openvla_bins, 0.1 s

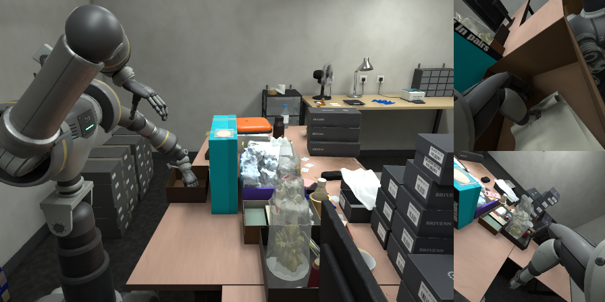R -233 -103 909, 2 93 36, 100 -1 -2, 81, tips 13 -10 103, 18 89 104, 3 90 105, -11 90 102, -24 88 86. L -195 212 1552, 2 93 36, -49 -31 81, 29, tips 13 -18 104, 18 -60 105, 4 -59 105, -10 -58 102, -23 -59 92. Camera 773, -2 -93 -36

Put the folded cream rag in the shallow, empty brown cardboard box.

128 128 128 128 128 128 255 128 128 128 128 128 128 128 128 128 128 128 128 128 128 128 128 125 127 128 128 128 87 128 127 128 128 128 128 128 128 128 128 128 128 128 128 128
